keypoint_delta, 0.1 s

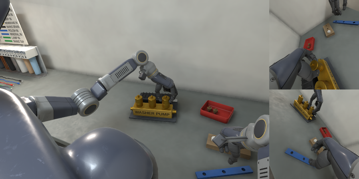R 248 498 374, 0 100 0, 0 0 100, 28, tips 15 26 125, 24 68 126, 7 69 126, -10 41 66, -22 39 59. L 98 486 697, 0 100 0, -98 0 19, 30, tips 15 -24 124, 24 -68 125, 6 -70 125, -9 -40 63, -21 -39 57. Base. Camera 594, -6 51 86, 99 11 0

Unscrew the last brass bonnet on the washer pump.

R500500500t500500500i500500500m500500500r500500500l500500500 L500500500515499482486499518t502483495i499508498m500508497r500500498l500500498 B500500500
